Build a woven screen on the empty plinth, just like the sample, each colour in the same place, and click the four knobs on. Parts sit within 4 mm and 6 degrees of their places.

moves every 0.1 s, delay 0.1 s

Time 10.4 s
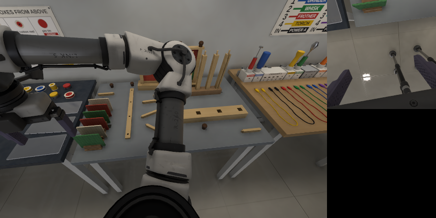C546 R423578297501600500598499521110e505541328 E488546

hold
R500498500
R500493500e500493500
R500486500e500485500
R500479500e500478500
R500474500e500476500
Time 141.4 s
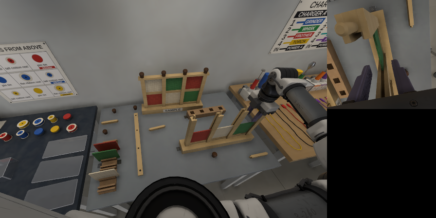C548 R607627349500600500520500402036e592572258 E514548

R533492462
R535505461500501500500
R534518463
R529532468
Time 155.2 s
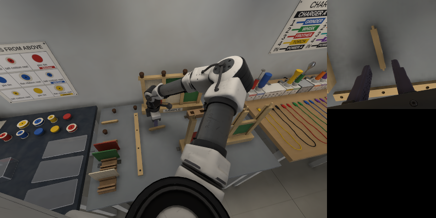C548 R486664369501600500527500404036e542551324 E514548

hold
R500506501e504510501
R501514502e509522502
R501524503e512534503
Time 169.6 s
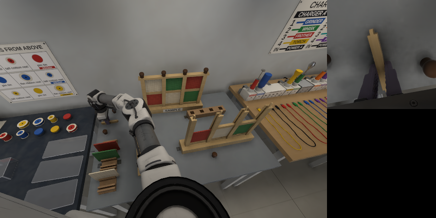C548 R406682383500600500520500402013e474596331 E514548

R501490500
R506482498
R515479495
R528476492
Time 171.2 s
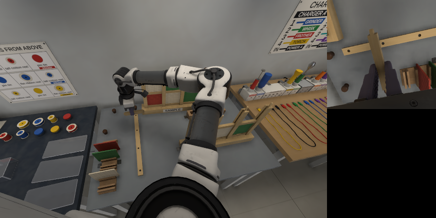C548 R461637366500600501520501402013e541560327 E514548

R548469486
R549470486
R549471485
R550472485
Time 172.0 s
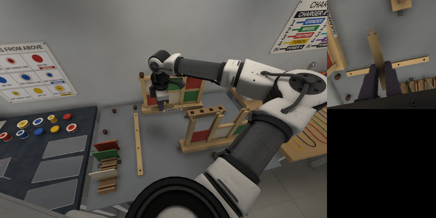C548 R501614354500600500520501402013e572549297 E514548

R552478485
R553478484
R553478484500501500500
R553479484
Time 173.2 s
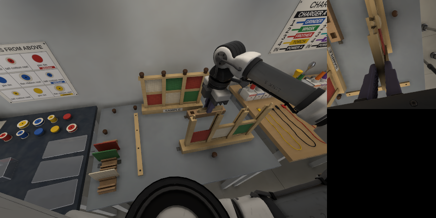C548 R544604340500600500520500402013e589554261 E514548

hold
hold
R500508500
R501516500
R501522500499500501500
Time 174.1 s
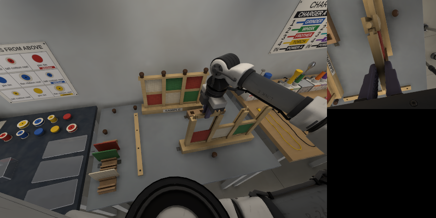C548 R544614340500600500519500402013e590559262 E514548

R501529500
R500538500
R500543500
R500543500
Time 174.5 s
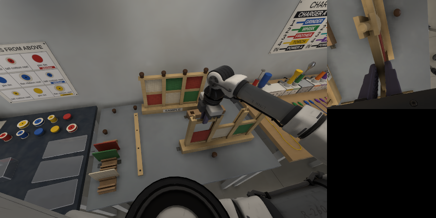C548 R544627340500600499519500402013e591565263 E514548

R500539500
R499530500
R499520500
R500510500
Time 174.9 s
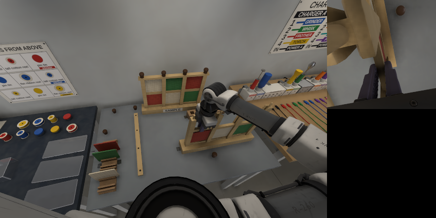C548 R544641340500600500519500402013e591571264 E514548

hold
hold
R500500500500500500515
hold
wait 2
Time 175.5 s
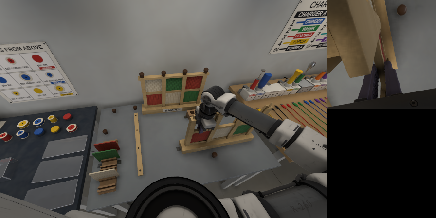C548 R544643340500600500519500402013e591572264 E514548

hold
hold
R500498500
R500490500
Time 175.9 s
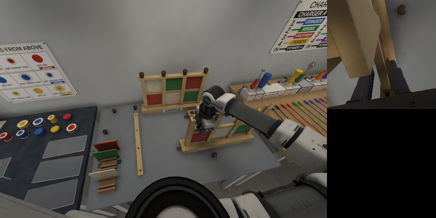C548 R544642340500600500519500402028e591572264 E514548

R501478500
R501463500
R500451500
R499443500
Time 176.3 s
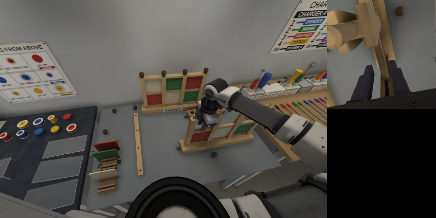C548 R544629340500600500519500402028e591565262 E514548

R498442499
R490446496
R479453492
R463466486
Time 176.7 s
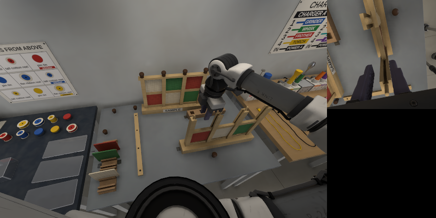C548 R540608339500600500519500402028e589554262 E514548

R452479482
R446491479
R444496479
R443499479
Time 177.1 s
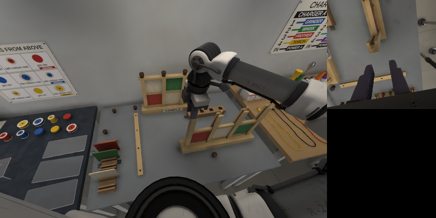C548 R520602331501600500519500402028e585547268 E514548

R443501479e490502535
R444504479e488506540
R444507479e482502543
R445510480e478504548
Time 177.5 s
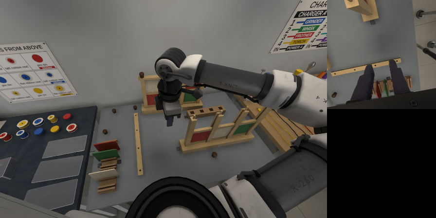C548 R498603322501600500519500402028e579546283 E514548

R445514479e473504550
R446520480
R448523480e462503550
R449526481e459513552
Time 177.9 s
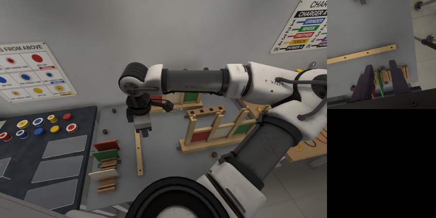C548 R477610315501600500519500402028e566546303 E514548

R450530482e455513549
R452533482
R454535482500500501500
R455535482
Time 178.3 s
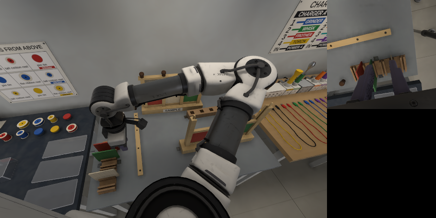C548 R458623307501600500519500402028e546550321 E514548

R455536483
R455536483
R455536483
R457534484
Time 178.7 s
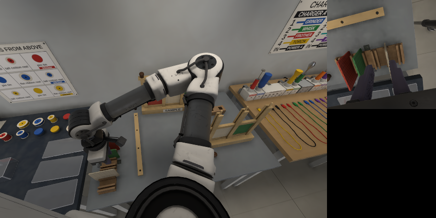C548 R440637300501600500519500402028e521555332 E514548

R460532485
R469525488
R478517492
R489508496
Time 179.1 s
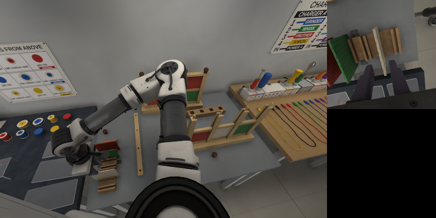C548 R427648296500600501519501402028e503562336 E514548

R496503499
hold
R500500500499500500500
hold
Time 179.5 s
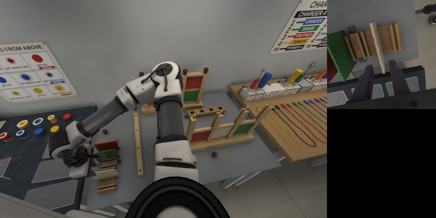C548 R426648295500600500519500402028e502563336 E514548

hold
hold
R501507501
R501516503
R501524503
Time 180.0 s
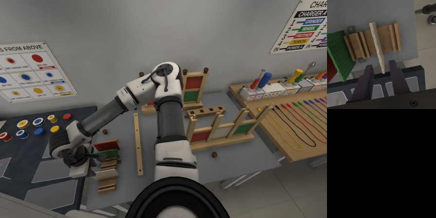C548 R426650295500600500519500402028e502564336 E514548

R501526502
R501522501501500500500
R500516501
R500508500
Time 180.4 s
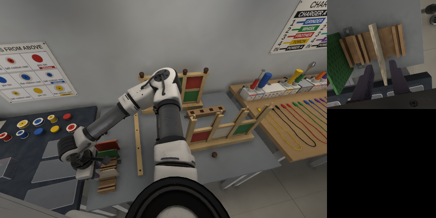C548 R426659296500600500519500402028e501569337 E514548

R500503500
hold
hold
R500500500500500500472
hold
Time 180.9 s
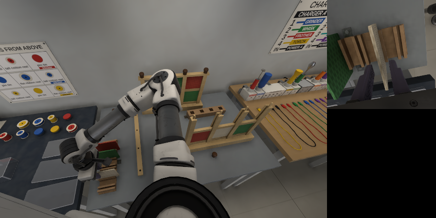C548 R426661296500600501519501402028e500570337 E514548

hold
hold
hold
hold
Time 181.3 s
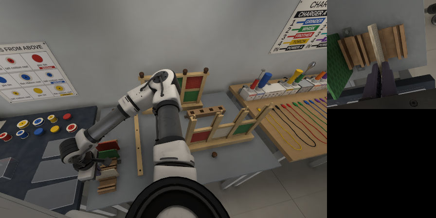C548 R426661296500600501519501402004e500570337 E514548

R500495500
R500487500
R502480501
R504477502
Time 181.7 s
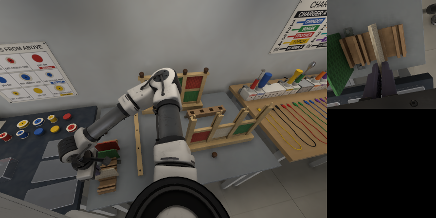C548 R426656296500600501519501402004e502567336 E514548

R511474505
R521470508
R530465512
R536461514
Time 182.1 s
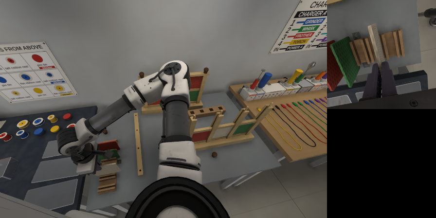C548 R434645299500600501519501402004e513559334 E514548

R538459515
R539458515e558481480
R539458515e557483476
R539458515
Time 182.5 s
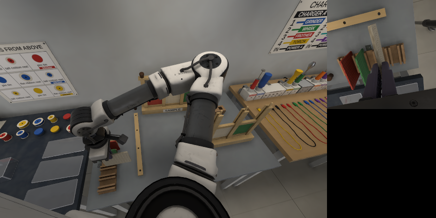C548 R449628305500600500519501402004e535551326 E514548

R539458515
R539458515
R540459516500500500500
R541460516
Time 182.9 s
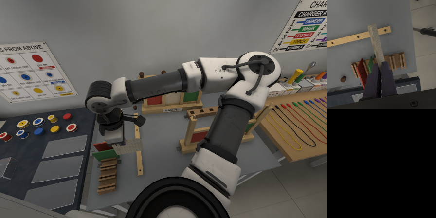C548 R465611311500600500519501402004e555546313 E514548

R543462517
R544464517
R546467518
R548470519
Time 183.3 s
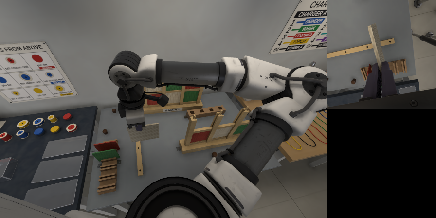C548 R482597317499600500519500402004e571548298 E514548

R550473519
R551476520500500499500
R552479520e519497462
R553482521e516493461
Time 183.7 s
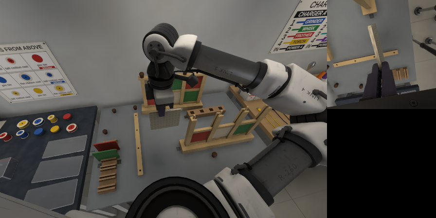C548 R502587325500600500520500402004e580550284 E514548

R554484521e512486459
R555486521e510494467
R555488521e508498474
R554489520e504493476
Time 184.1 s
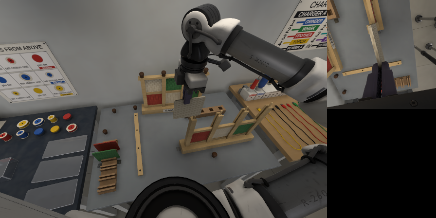C548 R523581333499600500520500402004e585548270 E514548

R549493519e502492481
R542499516
R529509511
R517516507
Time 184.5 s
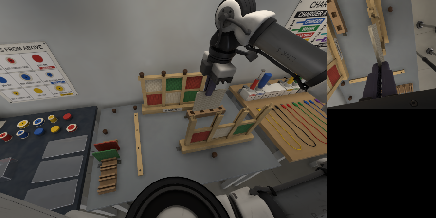C548 R540580339499600500519500402004e586548265 E514548

R506516503
hold
hold
hold
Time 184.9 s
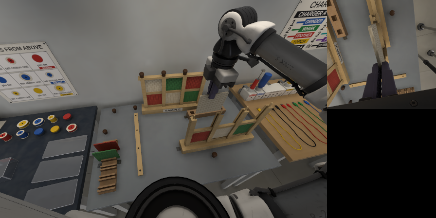C548 R542584340500600500519500402004e587550264 E514548

R503508501
R505516501
R505523501
R502524500
R500524500
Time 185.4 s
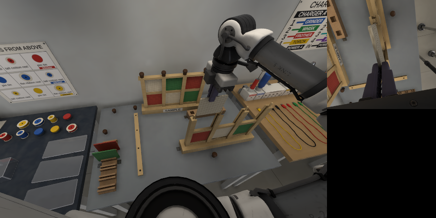C548 R543591340500600500519500402004e588554264 E514548

R499525500
R500532500
R500539500
R500542500
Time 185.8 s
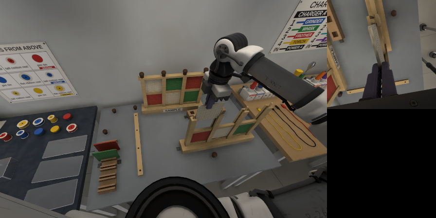C548 R543602340500600500519500402004e590560263 E514548

R500539500
R500531500
R500521500
R499510500
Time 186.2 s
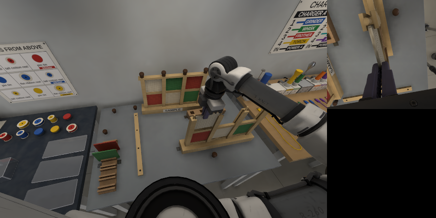C548 R543617340500600500519500402004e591566263 E514548

R500503500
hold
hold
R500502500500500500524
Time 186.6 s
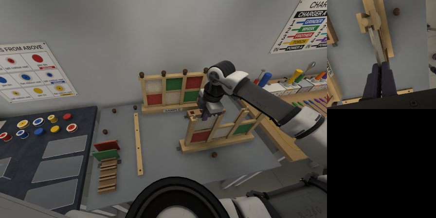C548 R543618340500600500519500402004e591567263 E514548

hold
hold
hold
hold
